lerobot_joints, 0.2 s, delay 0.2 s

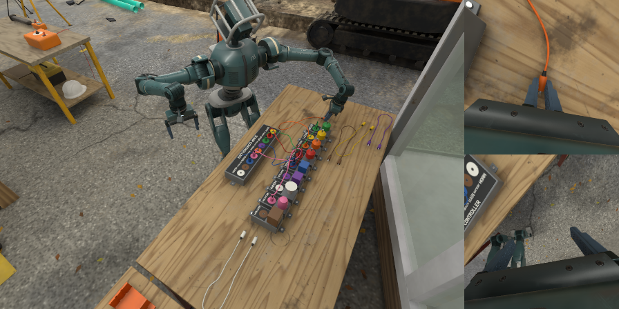R joints 135 75 -115 96 -77 108 -159, 398 -443 235, 0 0 -100, 0 -100 0, 110. L joints 78 65 -86 84 100 -90 -116, 441 384 14, -20 -20 -96, -72 70 0, 14. Torso joints 370. Base. Camera 1258 -582 988, -62 26 -74, 43 90 -4
{"right_j1.pos": 134.7, "right_j2.pos": 75.0, "right_j3.pos": -114.5, "right_j4.pos": 95.9, "right_j5.pos": -77.0, "right_j6.pos": 107.6, "right_j7.pos": -159.5, "right_grip.pos": 100, "left_j1.pos": 77.8, "left_j2.pos": 65.3, "left_j3.pos": -86.1, "left_j4.pos": 84.0, "left_j5.pos": 100.3, "left_j6.pos": -89.6, "left_j7.pos": -116.3, "left_grip.pos": 12, "t1.pos": 370.0, "forward.pos": 0.0, "left.pos": 0.0, "turn_left.pos": 0.0}

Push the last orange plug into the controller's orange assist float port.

{"right_j1.pos": 134.7, "right_j2.pos": 74.9, "right_j3.pos": -114.5, "right_j4.pos": 95.8, "right_j5.pos": -77.0, "right_j6.pos": 107.6, "right_j7.pos": -159.5, "right_grip.pos": 100, "left_j1.pos": 77.9, "left_j2.pos": 65.3, "left_j3.pos": -86.1, "left_j4.pos": 84.1, "left_j5.pos": 100.2, "left_j6.pos": -89.9, "left_j7.pos": -116.2, "left_grip.pos": 0, "t1.pos": 369.8, "forward.pos": 0.0, "left.pos": 0.0, "turn_left.pos": 0.0}
